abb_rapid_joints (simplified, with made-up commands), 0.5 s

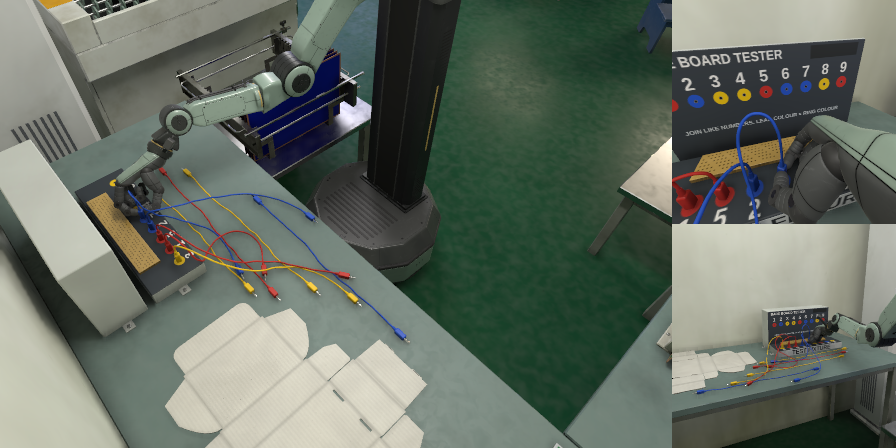R joints 9 33 61 22 -45 25, 854 -15 813, 32 55 -78, 87 -48 2, 1, tips 26 42 129, 25 68 130, 8 54 76, -14 51 67. Torso joints 595. Base. Camera 999 916 1761, -41 -48 -78, -76 66 0
MoveAbsJ [9.1,32.8,61.3,21.9,-45.4,24.7], v10, fine, tool0;
g_MoveTo 0.6;
Set_thumb [25.8,41.5,128.6];
Set_index [24.6,68.2,130.2];
Set_middle [8.0,54.3,75.7];
Set_ring [-14.1,51.4,67.3];
Set_torso [595.4];
Set_base [0.0,0.0,0.0];

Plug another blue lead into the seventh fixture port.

MoveAbsJ [9.1,32.9,61.2,21.8,-45.7,24.9], v10, fine, tool0;
g_MoveTo 2.4;
Set_thumb [25.8,40.6,128.6];
Set_index [24.5,68.7,130.3];
Set_middle [8.0,54.3,75.9];
Set_ring [-14.1,51.4,67.4];
